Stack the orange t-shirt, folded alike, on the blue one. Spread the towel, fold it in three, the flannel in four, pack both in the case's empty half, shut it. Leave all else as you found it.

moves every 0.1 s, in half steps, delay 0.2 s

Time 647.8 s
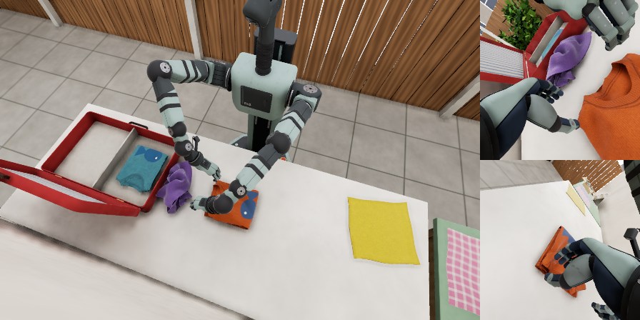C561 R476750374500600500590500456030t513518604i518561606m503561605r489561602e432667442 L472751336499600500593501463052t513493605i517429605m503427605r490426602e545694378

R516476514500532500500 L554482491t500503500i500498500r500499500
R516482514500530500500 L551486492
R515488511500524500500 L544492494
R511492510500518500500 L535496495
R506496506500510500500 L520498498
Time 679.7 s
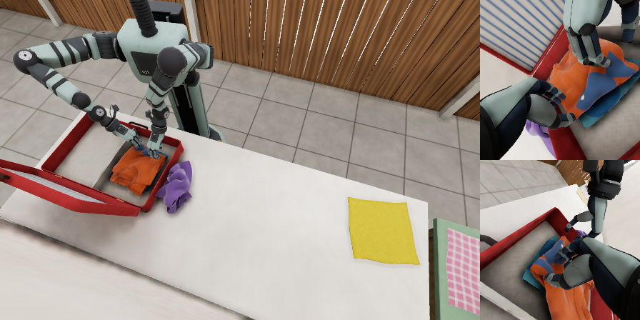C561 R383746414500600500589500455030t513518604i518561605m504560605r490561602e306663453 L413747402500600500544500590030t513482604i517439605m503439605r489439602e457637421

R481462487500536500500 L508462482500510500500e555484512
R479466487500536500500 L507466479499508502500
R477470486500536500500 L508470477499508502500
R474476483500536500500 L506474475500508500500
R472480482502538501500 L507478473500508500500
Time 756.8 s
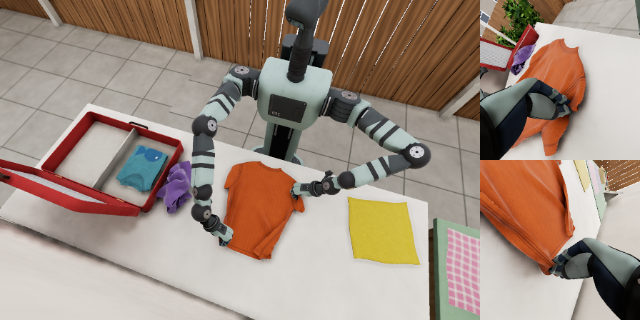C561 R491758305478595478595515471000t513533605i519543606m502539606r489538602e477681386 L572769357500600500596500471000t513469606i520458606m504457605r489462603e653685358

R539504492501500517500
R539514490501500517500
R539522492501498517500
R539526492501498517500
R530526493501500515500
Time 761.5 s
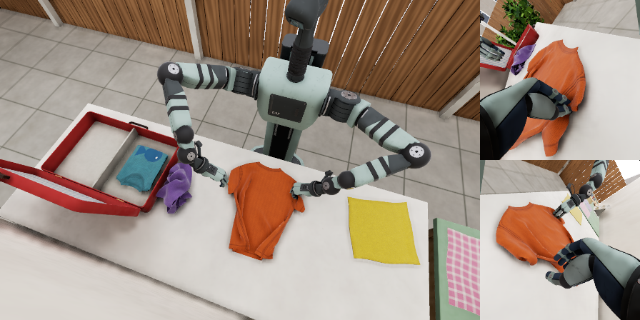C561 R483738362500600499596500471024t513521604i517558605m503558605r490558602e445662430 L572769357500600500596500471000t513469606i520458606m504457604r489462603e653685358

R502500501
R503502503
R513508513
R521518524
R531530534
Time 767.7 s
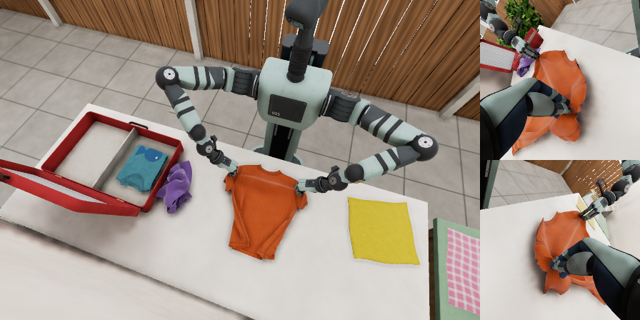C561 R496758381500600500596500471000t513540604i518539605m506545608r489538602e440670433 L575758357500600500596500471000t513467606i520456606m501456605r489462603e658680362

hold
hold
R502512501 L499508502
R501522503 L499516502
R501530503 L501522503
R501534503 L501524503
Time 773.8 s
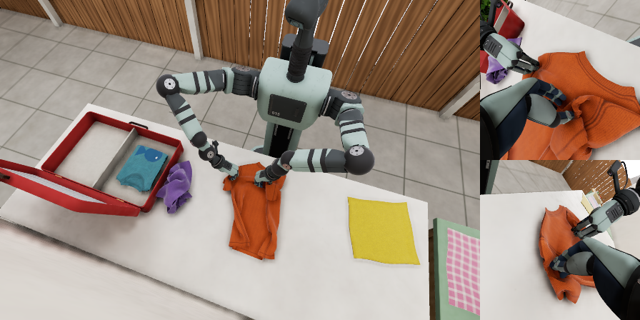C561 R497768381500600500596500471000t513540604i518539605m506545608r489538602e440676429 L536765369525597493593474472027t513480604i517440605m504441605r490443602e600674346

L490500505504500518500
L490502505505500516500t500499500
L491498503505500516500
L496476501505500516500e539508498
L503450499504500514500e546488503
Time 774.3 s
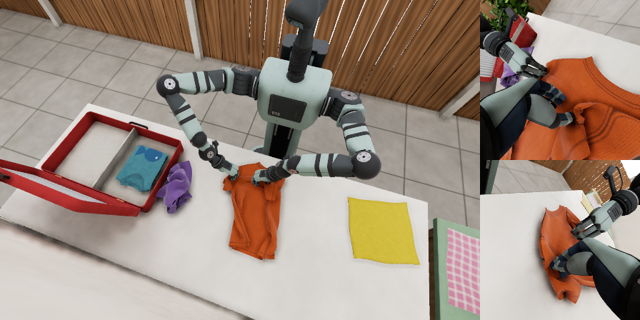C561 R497768381500600500596500471000t513540604i518539605m506545608r489538602e440676429 L532765371510599497595490471026t513480604i517441606m504442605r490441602e607678344

L513434494503500509500
L522430486502500507500
L541434474501496504500
L563442462500492500500
L579452453500490500500
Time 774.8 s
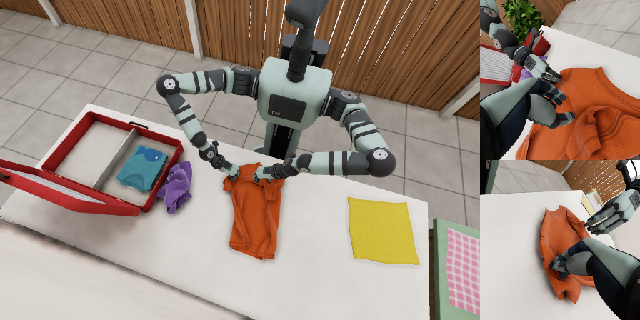C561 R497768381500600500596500471000t513540604i518539605m506545608r489538602e440676429 L534750368500600500596500471026t513480604i517441606m504442605r490441602e621671347

L584462450500488500500
L581470447500486500500e594504540
L577476448501482498500e580510539
L570482450501480498500
L562488453500480500500
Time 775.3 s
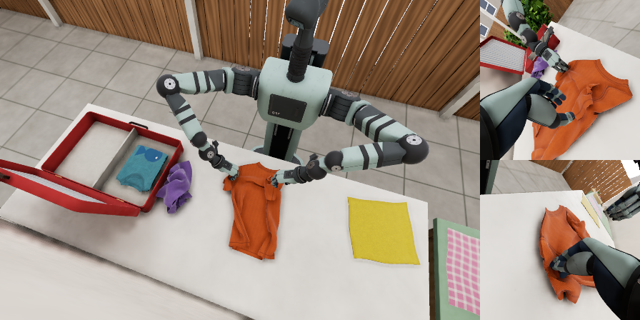C561 R497768381500600500596500471000t513540604i518539605m506544608r489538602e440676429 L554739355499600500598501482026t513480604i517441606m504442605r490441602e645670356

L549494462500484500500
L537498472500488500500
L520500485
hold
hold
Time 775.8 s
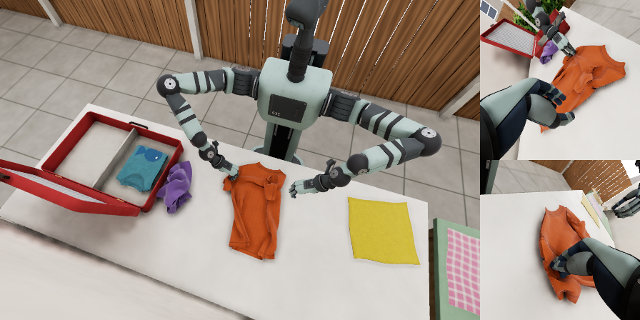C561 R497768381500600500596500471000t513540604i518539605m506544608r489538602e440676429 L567737345499600500600501496026t513480604i517441606m504442605r490441602e655672363

hold
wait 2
L499502504
hold
hold
L499502502
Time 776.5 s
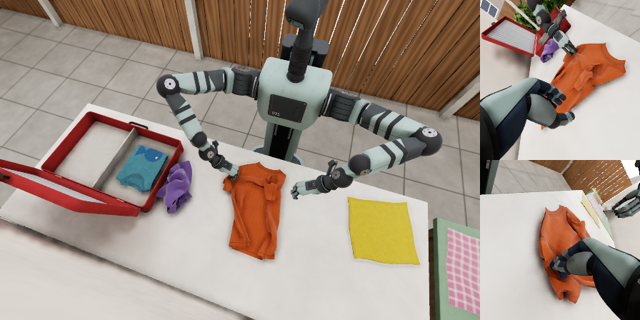C561 R497768381500600500596500471000t513540604i518539605m506544608r489538602e440676429 L567737345500600500600500496026t513480604i517441606m504442605r490441602e655672363

hold
R501502503
R502492501
R506478500501500503500
R511466499
R515460499503500505500
R520460498502500507500
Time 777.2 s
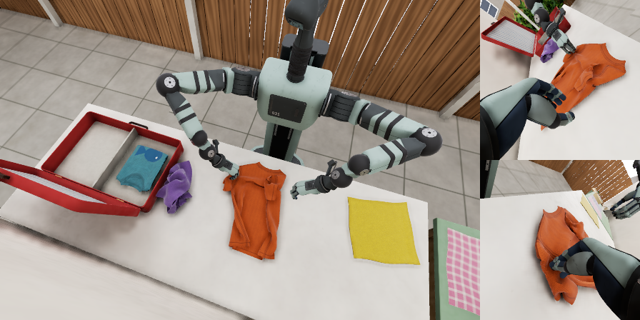C561 R498764380499600500596501471000t513540604i518539605m506544608r489538602e441673429 L567737345500600500600500496026t513480604i517441606m504442605r490441602e655672363

R523464495503500509500
R530468493503500509500
R534470492503500509500
R541472491503500511500
R544476489504500514500
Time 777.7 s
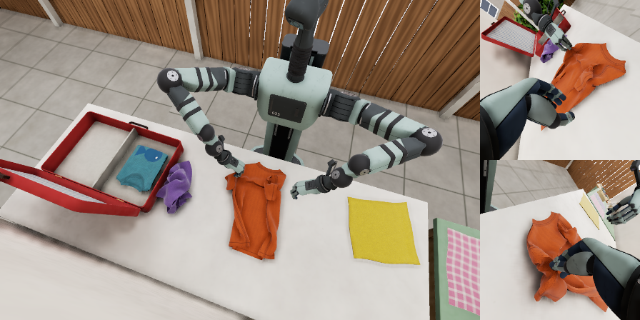C561 R504754379491600503595509471000t513540604i518539605m506544608r489538602e446664425 L567737345500600500600500496026t513480604i517441606m504442605r490441602e655672363

R546482488504500514500
R546488488504500514500
R544498489504500514500
R544506489506500515500
R544516489506500515500
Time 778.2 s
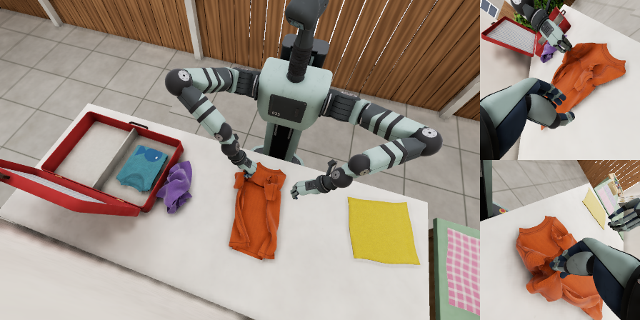C561 R515750375479598506593522472000t512540604i518539605m506545608r489538602e458656412 L567737345500600500600500496026t513480604i517441606m504442605r490441602e655672363

R546522488505500516500e562500441
R544528489503500516500e563506445
R541530491504500514500
R536532493504500512500
R532532494503500509500
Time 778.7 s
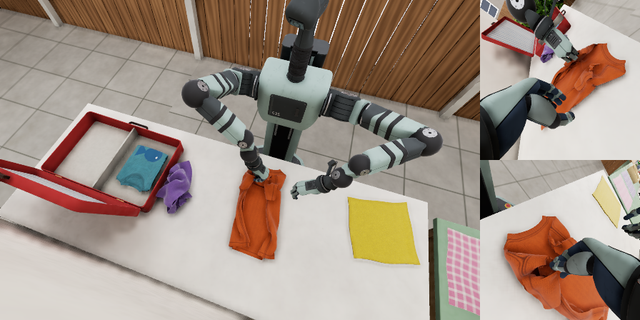C561 R526755372466593510589536473000t512540604i518539605m506545608r489538602e474656397 L567737345500600500600500496026t513480604i517441606m504442605r490441602e655672363

R527534494501500509500
R521534494502500507500
R515530499501500504500
R509522499499500504500
R504512501499500502500
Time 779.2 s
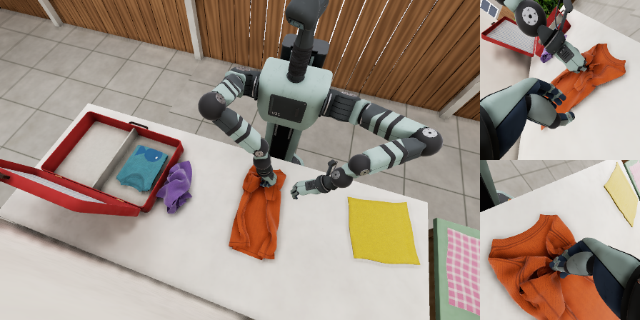C561 R533763370459590513586543474000t512540604i518539605m506545608r489538602e486660389 L567737345500600500600500496026t513480604i517441606m504442605r490441602e655672363

hold
hold
hold
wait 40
R502500501499500496500t503520491i499489495m498488494r500502501
R506500500498500493500t501501498i500504500m497500497r499509501
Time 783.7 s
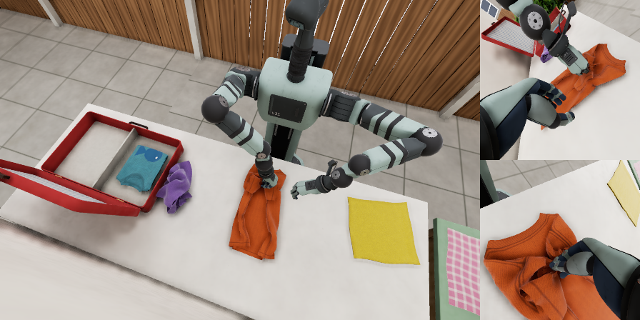C561 R533764370458590512586544474000t512540604i518539605m506545608r489538602e487661389 L567737345500600500600500496026t513480604i517441606m504442605r490441602e655672363

R507500498497500491500t501478501i501523502m498520499r497527501
R507500498497500491500t502469501i501529501m499527499r498530500
R506500500497500489500t504466500i501529500m500523497r500522499
R508500501496500488500t501480499m500512497r502512498
R506502500495500490500t500492499i500507499r502504499
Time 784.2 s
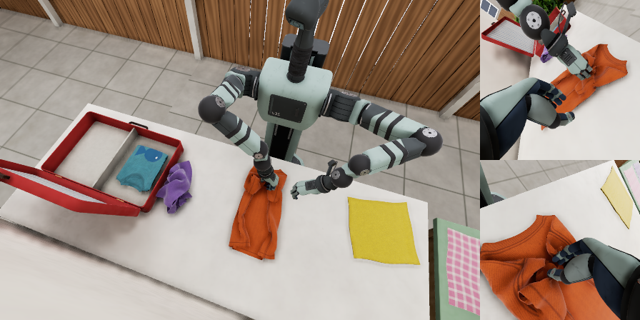C561 R535764369466593511589536473038t513516605i518564606m504568607r487567603e483662389 L567737345499600500600501496026t513480604i517441606m504442605r490441602e655672363

R506502500497500491500
R507500498497500491500m500499500
R509498499497500489500m500499501
R508500501497500489500
R506500500497500489500
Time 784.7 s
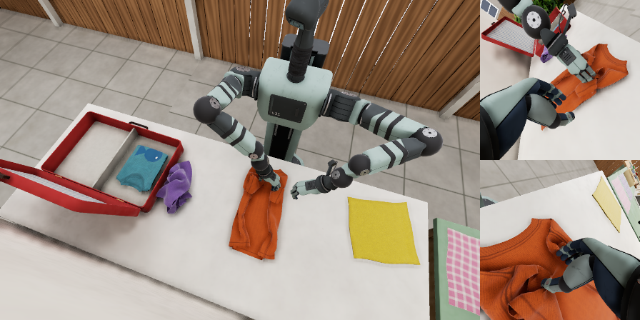C561 R538764368474596508592527472051t513507604i518571605m504571605r489571602e479664390 L567737345499600500600501496026t513480604i517441606m504442605r490441602e655672363

R506500500497500491500
R507500498495502490500
R509500499495502490500
R506500500497500491500
R506500500497500489500
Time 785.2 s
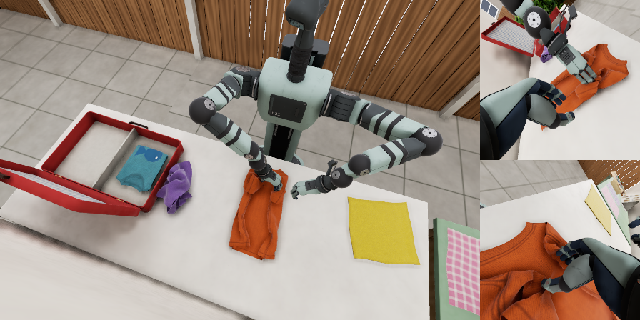C561 R540764368483599505594517471050t513507604i518571605m504570606r489571602e475667391 L567737345500600500600500496026t513480604i517441606m504442605r490441602e655672363

R506500500497500491500
R504500501498500493500
hold
R501502503
hold
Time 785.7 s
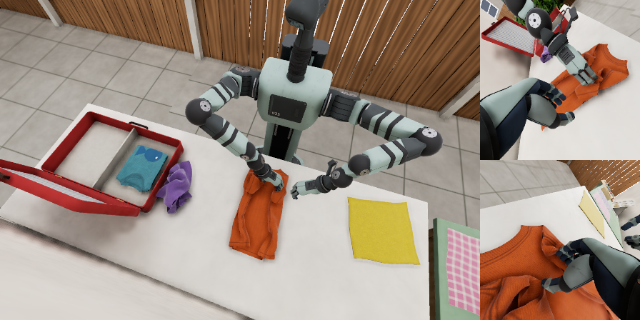C561 R541764367490599503595510471050t513507604i518571605m504570606r489571602e472669392 L567737345500600500600500496026t513480604i517441606m504442605r490441602e655672363

hold
R497478501498500493500t500501500i500499500m500499500r500499500e480494515
R495456503496500486500t500505500i500495500m500496500r500496500e463488530
R491440501494500485500t500508500i500492500m500492500r500492500e460478537
R485440499495498490500t500511500i500490500m500490500r500490500e464474538
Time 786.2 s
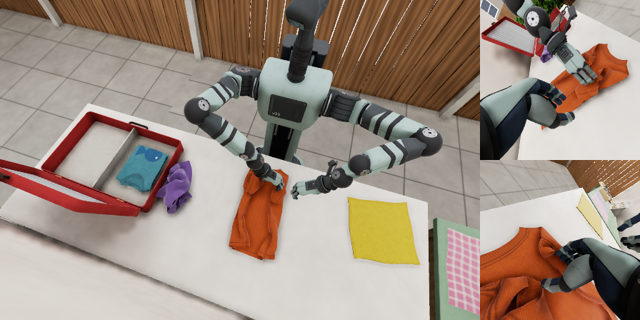C561 R541759367495600502595505471048t513508604i518569605m504569606r489570602e468668395 L567737345499600500600501496026t513480604i517441606m504442605r490441602e655672363

R468444494t500511500i500489500m500489500r500489500
R449452489501500498500t500511500i500488500m500488500r500489500
R430460483t500510500i500490500m500494500r500495500
R417466478t500503500i500495500m500494500r500495500
R415472476t500503500i500497500r500496500
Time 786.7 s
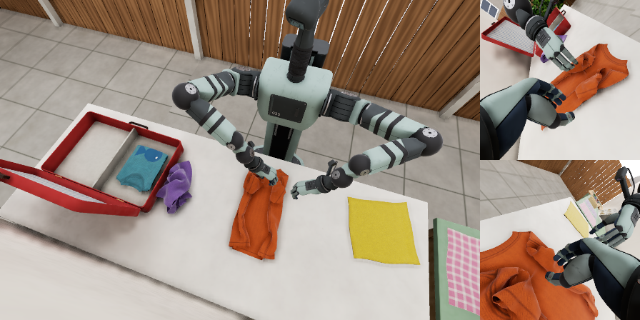C561 R531745365500600500596500471017t513524605i518553605m504554606r489555602e459661407 L567737345499600500600501496026t513480604i517441606m504442605r490441602e655672363

R418478473t500502499m500498499
R424484468t501509497i499494498m500497498
R430486464t500502500i500499500m500499500
R439490463t500505499i500497499m500498500
R445494463498500499500t501510497i500494498m500496499
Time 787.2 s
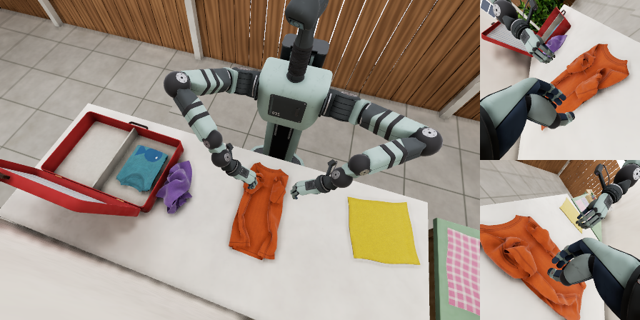C561 R511739357500600501596500471006t513530603i517548604m504550604r489551602e453660415 L567737345500600500600500496026t513480604i517441606m504442605r490441602e655672363

R458496469t499498501i500502501m500501500
R470498477i500504501
R485500489t499493502
hold
R499502502
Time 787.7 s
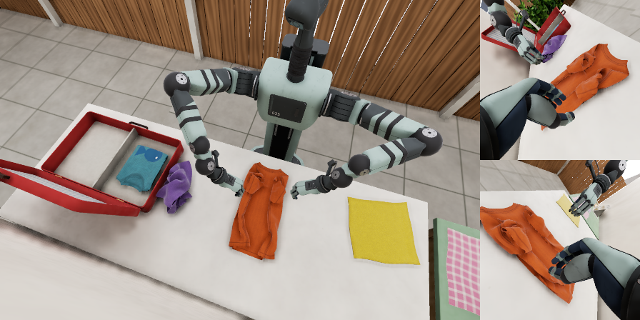C561 R501738349501600500596499471008t512529604i518550605m504551605r489551602e453660414 L567737345500600500600500496026t513480604i517441606m504442605r490441602e655672363

hold
R501502504t500498500i500502500m500502500r500502500 L499502502t500502500i500499500m500498500r500498500
R507506517498500493500t500494500i500506500m500505500r500506500 L496508507500506506500i500498500
R513510532494500485500t500491500i500509500m500509500r500509500e467528529 L492514512501514515500m500498500
R519518544493500477500t500492500i500508500m500508500r500508500e457540540 L487522519502520524500
R523524552492500474500e458544543 L485530520503522528500
R523530550492500474500 L485534520504522527500
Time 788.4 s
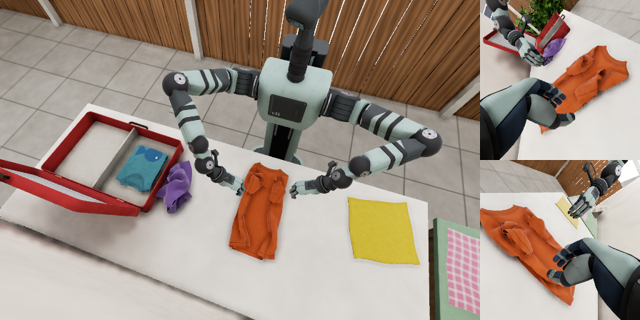C561 R503739353507600497595492471022t512522604i518557605m504557605r489558602e448665419 L566738347493600501599508490029t512482604i517439606m503440605r490439602e657676363

R523532546493500477500 L485538518504522525500
R523534539494500479500 L484540518506518521500
R520536534495500484500 L484542516504514518500
R520538528496500488500 L485542514502510513500
R518538521499500491500 L487544515502508507500
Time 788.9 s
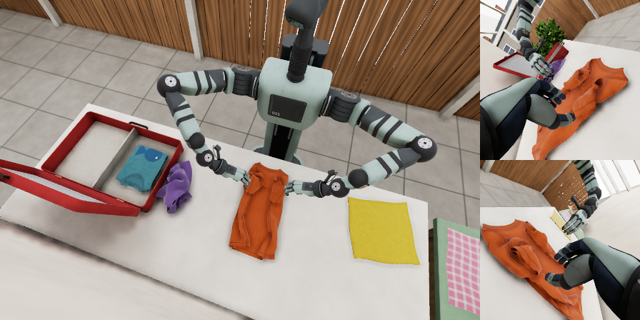C561 R509747365528596492592471472029t512519604i518560605m504561605r489561602e441676427 L561747352472596508592529473030t512482604i517439606m503440605r490439602e657684361

R518542516499500496500 L485546512
R518544510 L485550512
R515546507 L489550509
R513542504 L491544508499500502500
R509536503 L492536506
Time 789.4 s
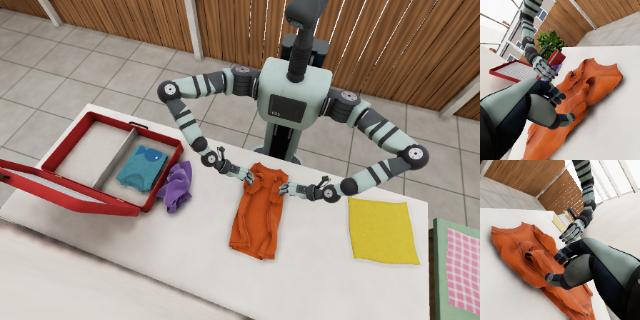C561 R514757369533594490590466473029t512518604i518560605m504561605r489561602e441682424 L557759355468594511589534469030t512482604i517439606m503440605r490439602e651689356

R508528503 L494528504
R504514501 L497516503
hold
hold
hold
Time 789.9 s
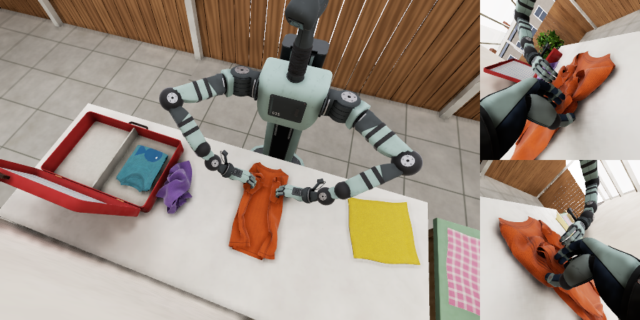C561 R516764369533594490590466473029t512518604i518560605m504561605r489561602e442685421 L555766355468594511589534469030t512482604i517439606m503440605r490439602e649692355

R502504501t500503500i500497500m500497500r500496500 L499502502t500496500i500504500m500504500r500504500
R504506499t500505500i500496500m500495500r500495500 L495504503t500495500i500506500m500505500r500505500e499508497
R507504498i500496500r500495500 L494504504t500495500i500506500m500505500r500506500
R509502499t500504500i500496500m500495500r500495500 L494504504t500496500i500506500m500505500r500506500
R508502501t500504500i500496500m500495500r500495500 L494502504t500496500i500506500m500505500r500506500
R506502500i500496500m500495500r500495500 L494502504i500506500m500505500r500506500
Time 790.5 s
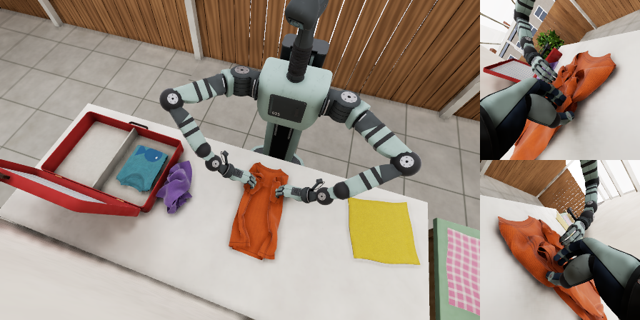C561 R517764368532594490590466473021t512523604i518557605m504556605r489556602e442685420 L554766356468594511589534469020t513477604i517445606m504444605r490444602e649693354

R506502500t500503500i500495500m500495500r500495500 L494500504t500496500i500506500m500505500r500506500
R506500500t500504500i500495500m500495500r500495500 L494500504t500496500i500506500m500505500r500506500
R508500501t500504500i500495500m500495500r500494500 L492502504t500496500i500507500m500505500r500506500
R506500500t500504500i500495500m500495500r500494500 Lt500495500i500507499m500506500r500506500
R504502501t500504500i500495500m500495500r500494500 L497502503t500495500i500508498m500506500r500506500
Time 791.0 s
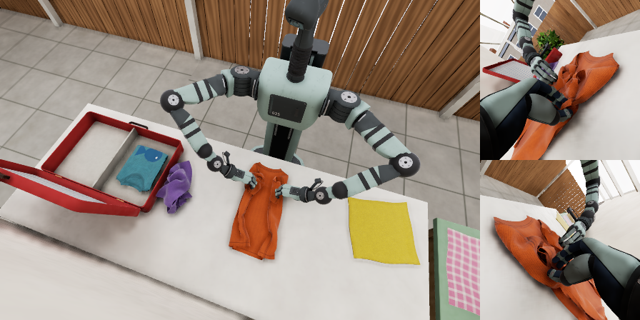C561 R518764368532594490590466473009t513527604i518550605m504549605r489548602e443685419 L553766356468594511589534469008t513473605i517453606m504452606r490453603e647693353

R502502501t500504500i500495500m500495500r500494500 Lt500494500i500507498m500506500r500506499
Rt500504500i500495500m500495500r500494500 Lt500492499m500507499
Rt500505500i500495499m500495500 Lt500491498m500504498
Rt500505500i500494499m500495500 Lt501481493i499509496m500507496r500501500
Rt500505500 Lt503473489i498514494m501509495
